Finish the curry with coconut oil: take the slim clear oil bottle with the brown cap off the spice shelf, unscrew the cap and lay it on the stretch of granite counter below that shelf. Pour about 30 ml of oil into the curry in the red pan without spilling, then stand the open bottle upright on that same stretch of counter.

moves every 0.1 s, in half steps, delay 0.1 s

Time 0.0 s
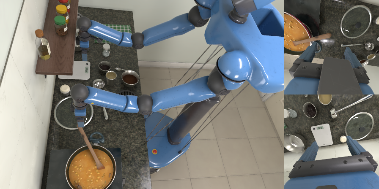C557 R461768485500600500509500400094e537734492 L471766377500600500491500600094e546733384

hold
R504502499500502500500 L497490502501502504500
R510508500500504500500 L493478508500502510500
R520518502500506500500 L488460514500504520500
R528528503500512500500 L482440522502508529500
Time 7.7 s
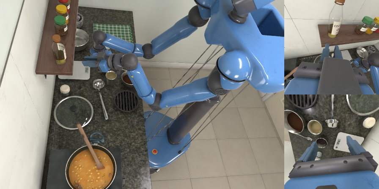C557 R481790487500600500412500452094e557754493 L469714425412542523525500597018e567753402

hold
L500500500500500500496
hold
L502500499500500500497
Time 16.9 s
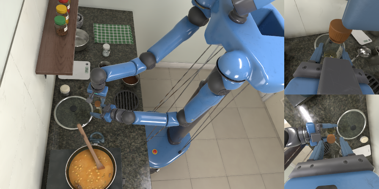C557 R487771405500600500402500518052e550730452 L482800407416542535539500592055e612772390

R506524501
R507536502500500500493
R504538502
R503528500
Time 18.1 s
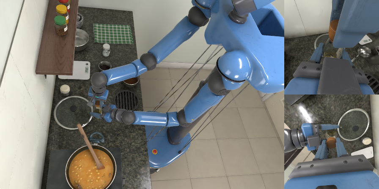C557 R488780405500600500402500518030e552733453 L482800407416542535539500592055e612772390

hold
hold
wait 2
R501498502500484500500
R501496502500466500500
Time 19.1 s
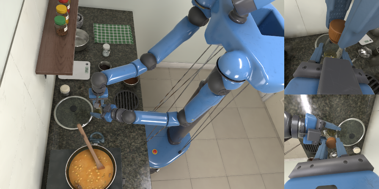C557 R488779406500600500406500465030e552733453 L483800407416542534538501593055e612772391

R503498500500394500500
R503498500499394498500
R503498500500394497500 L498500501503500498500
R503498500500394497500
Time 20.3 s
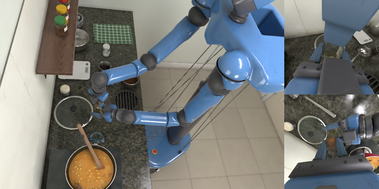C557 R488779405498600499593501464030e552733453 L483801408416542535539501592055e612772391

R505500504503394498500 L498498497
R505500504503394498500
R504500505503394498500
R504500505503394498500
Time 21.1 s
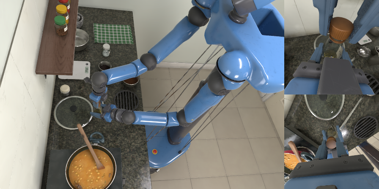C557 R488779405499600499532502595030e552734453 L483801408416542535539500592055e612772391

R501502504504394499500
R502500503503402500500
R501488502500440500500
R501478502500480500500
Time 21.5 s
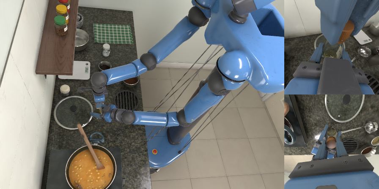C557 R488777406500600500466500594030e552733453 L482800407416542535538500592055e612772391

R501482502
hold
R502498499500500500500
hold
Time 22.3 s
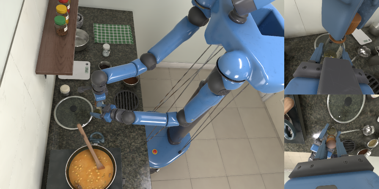C557 R489775406499600499466500594030e552734454 L482801407416542535539500592055e611772390

R532496544495514506500 L503484490506500498500
R550520565492520509500 L504468482512498496500
R563538568492524509500 L504450469518494491500
R573548557492528506500 L505438458524492489500
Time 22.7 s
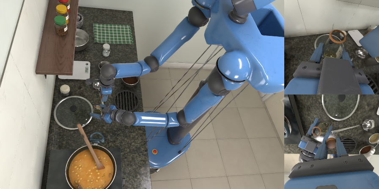C557 R499778418492600495479504598030e563750464 L483794403417542537536490593055e611771390

R578558538495528504500 L505434448529492488500
R582564517497526500500 L506436442531492488500
R580570499498526497500 L505442438531492488500
R579574487499524496500 L506448437532490485500
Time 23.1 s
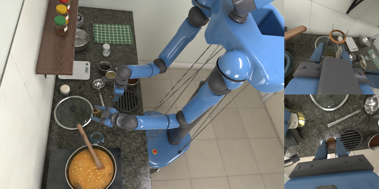C557 R516792422490599493500507600030e580763473 L484780391419541542529466590055e607771387

R576574481499522493500 L505454435532490485500
R572576479499522493500 L505460435530492487500
R565580480501522494500 L506468432530492487500
R558586480501520494500 L506474429530490487500
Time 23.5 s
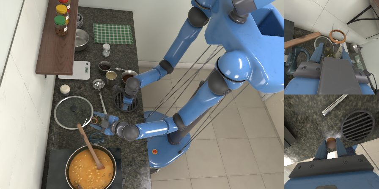C557 R532809418494600495518506598030e591767477 L485772376421540546517443580055e602770382

R548592483502518493500 L506480427531490488500
R538598483502516493500 L505486425533492487500
R526598485504514495500 L507492424530492487500
R517594486505512496500 L505498425530492487500
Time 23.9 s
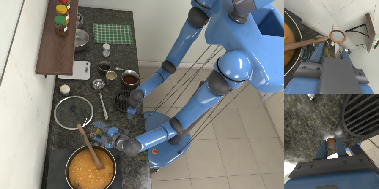C557 R541831414498600498530502595030e593768477 L487768359421536550506424564055e597767374

R511576491503508498500 L506502437530492487500
R505556496502504499500 L506502449529494488500
R502536499 L504504466525496490500
R501522502 L503508478525496490500
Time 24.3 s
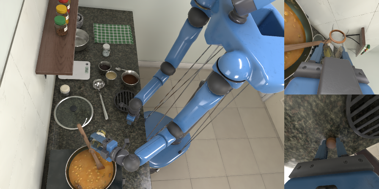C557 R542845413499600500534500594030e591766473 L488769347422532554496411546055e593764367

R501510502 L504510489525498493500
L503510498524498494500
L501508502519500495500
L500506503514500495500
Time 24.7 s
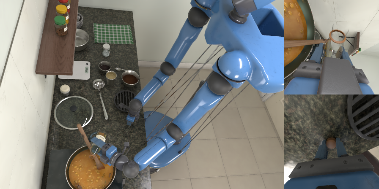C557 R542846413499600500534500594030e591766473 L488772346423526558490405530055e592764365

L500502500506500498500
L500500500
hold
hold
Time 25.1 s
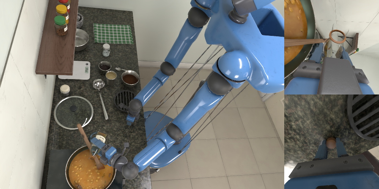C557 R542846413499600500534500594030e591766473 L488772346423525559489404527055e592763365

hold
hold
hold
hold
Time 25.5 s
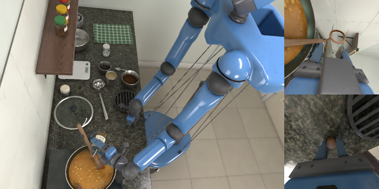C557 R542846413499600500534500594030e591766473 L488772346423525559489404527055e592763365

hold
hold
hold
hold
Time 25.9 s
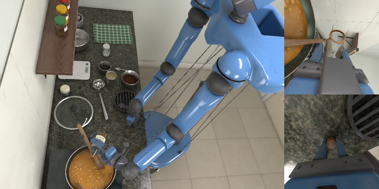C557 R542846413499600500534500594030e591766473 L488772346423525559489404527055e592763365

hold
R500500500500500500521 L501500502509500498500
R500498500 L501502502518500496500
R500484500 L501502502524500494500
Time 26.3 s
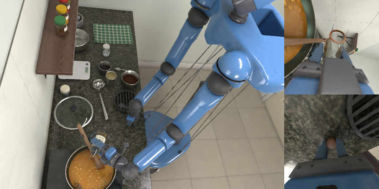C557 R542846413499600500534500594030e591766473 L488772346424522560488403521055e592763365

R501464502 L501502502525500493500
R501440507 L500496500525500493500
R498422517498500501500 L502488499522500493500
R493414531498500504500 L503486500516500495500
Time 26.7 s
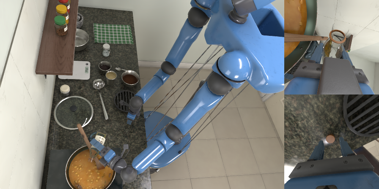C557 R542831415498600499534502594051e593768477 L488772346425514564482402501055e591762363

R492414545499500506500 L501490502512500499500
R489418557498500507500 L500494500507500499500
R488424565497500510500 L500496500
R487432571497500510500
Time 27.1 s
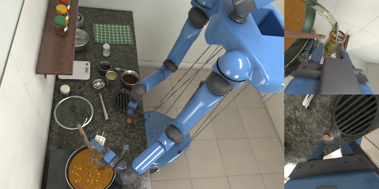C557 R539814428492600497534506594051e599770485 L488770346425512565481402497055e591762363

R486440577497500510500
R484448584497500510500
R483456589497500510500
R484466594497500510500
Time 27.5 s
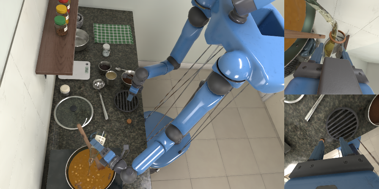C557 R537804444486599494533511594051e605772494 L488770346425512565481402497055e591762363

R483476595497500510500 L500500500
R483482592497500510500 L500504500494500502500
R484488584499500508500 L501508502487500503500
R489492564501500507500 L501510502478500504500
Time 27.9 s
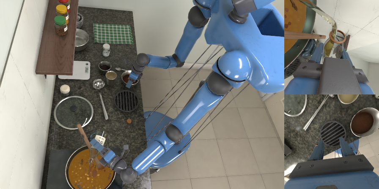C557 R533799464479597491532515593051e613772499 L488772346425514564483402502055e591762363

R492496542499500506500 L501508502472500507500
R496498521 L500502500469500509500
L502496503466500509500
L513494530465500510500
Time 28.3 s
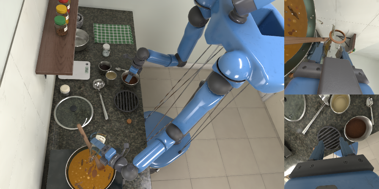C557 R532799470477597491532516593051e616772500 L489772347423526559490405528054e592764365

R500500500 L525492562466502511500
L533490578466504511500
L534488580466504511500
L533492575466504511500
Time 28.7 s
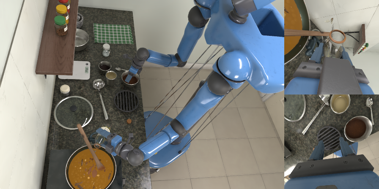C557 R532799470477597491532516593051e616772500 L496770364422534552498415553054e603769377

L532496574466504511500
L529500573467504513500
L530504571467504513500
L530508568466502511500
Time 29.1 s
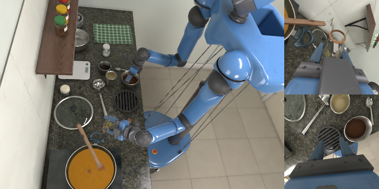C557 R532799469477597491532516593051e616772500 L502771378420539545506430571054e616772388

L529514566466502511500
L529522566466504511500
L526528563467504510500
L525536559467502510500
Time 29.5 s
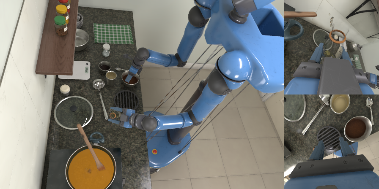C557 R532799470477597491532516593051e616772500 L509776394417543534513456589054e630771394

L524544557466502511500
L525552554466504511500
L522564551466504511500
L520578545467504510500
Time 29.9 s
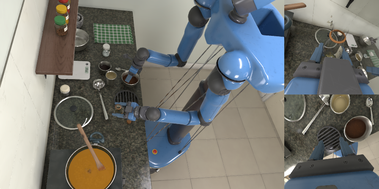C557 R532799470477597491532516593051e616772500 L513787405414543525518479596054e643769391

L518588539472502509500
L513596530478502507500
L510600523484502505500
L505600514491500502500
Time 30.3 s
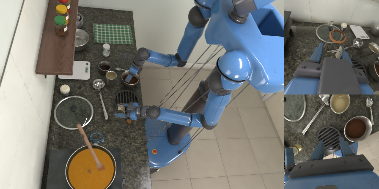C557 R532799470477597491532516593051e616772500 L516809412411542519520498598054e645768386

L502598506496500501500
L501580502
L501556502
L503538500
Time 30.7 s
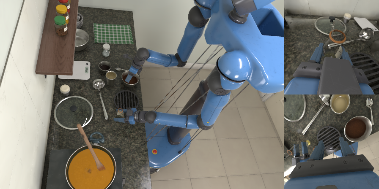C557 R532799470477597491532516593051e616772500 L517827413411542518520500598054e640770387

L502522499
L502510499
hold
hold
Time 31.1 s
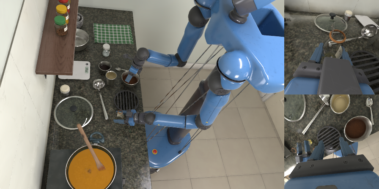C557 R532799470476597491532516593051e616772500 L517829413411541518520500598054e639770387

hold
hold
hold
R497500500
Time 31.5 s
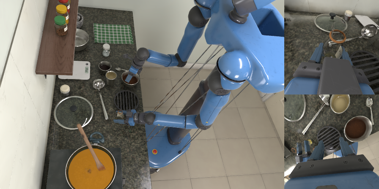C557 R532799470477597491532516593051e616772500 L517829413411542518520500598054e639770387

hold
hold
hold
hold
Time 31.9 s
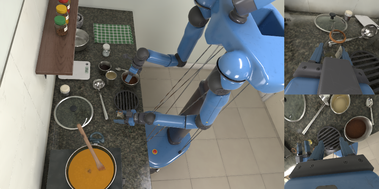C557 R532799470477597491532516593051e615772500 L517829413411542518520500598054e639770387

hold
L500500500500500500500
hold
hold
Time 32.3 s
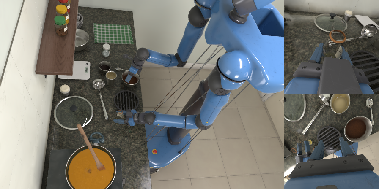C557 R532799470477597491532516593051e615772500 L517829413411542518520500598054e639770387

hold
hold
hold
hold
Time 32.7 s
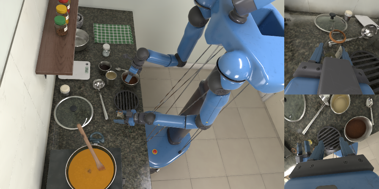C557 R532799470477597491532516593051e615772500 L517829413411541518520500598054e639770387

hold
L500500500500500500525
hold
hold
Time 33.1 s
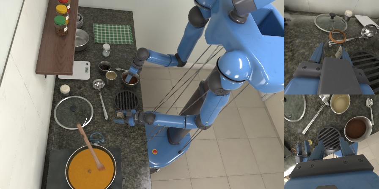C557 R532799470477597491532516593051e615772500 L517829413411542518520500598054e639770387

hold
hold
hold
L503498500500500500515
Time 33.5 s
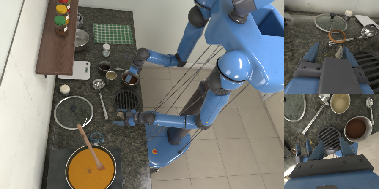C557 R532799470477597491532516593051e615772500 L517830413411542518520500598079e639770387

L513492497
L528484493
L545470490
L557456489
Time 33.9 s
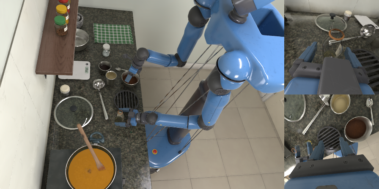C557 R532799470477597491532516593051e615772500 L524825411411542518520500598094e646768386

L557440489
L548428490500500500500
L532424493
L519428495
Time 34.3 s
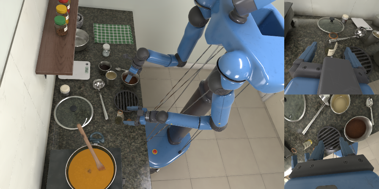C557 R532799469476597491532516593051e615772500 L533811409411542518520500598094e660763383

L510446497
L506466498
L503484500
hold
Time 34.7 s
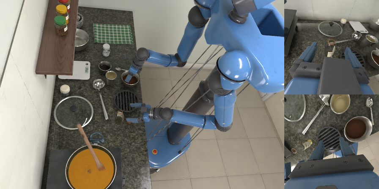C557 R532799470477597491532516593051e615772500 L535802409411542518520500598094e664761382

hold
hold
hold
hold
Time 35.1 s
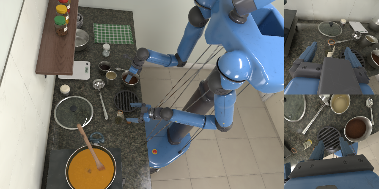C557 R532799470477597491532516593051e615772500 L535802409411542518520500598094e664761382

L498502501
hold
L500500500
hold
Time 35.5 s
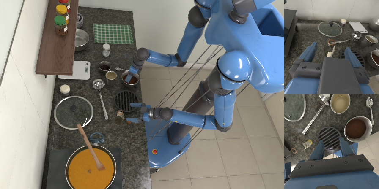C557 R532799470477597491532516593051e615772500 L535803409411542518520500598094e663761382

hold
hold
hold
hold
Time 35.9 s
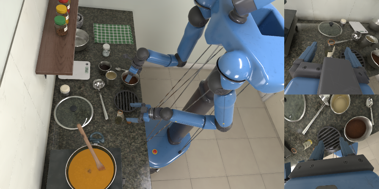C557 R532799470477597491532516593051e615772500 L535803409411542518520500598094e663761382

hold
hold
hold
hold
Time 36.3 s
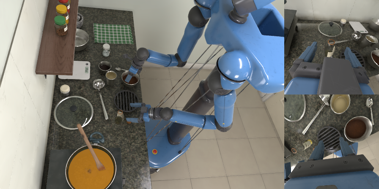C557 R532799470477597491532516593051e615772500 L535803409411542518520500598094e664761382

hold
hold
hold
hold
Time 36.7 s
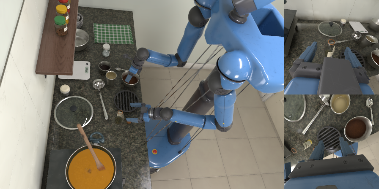C557 R532799470477597491532516593051e615772500 L535803409411542518520500598094e663761382

hold
hold
hold
hold
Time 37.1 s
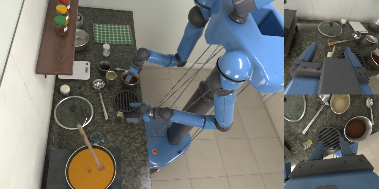C557 R532799470477597491532516593051e615772500 L535803409411542518520500598094e663761382

done
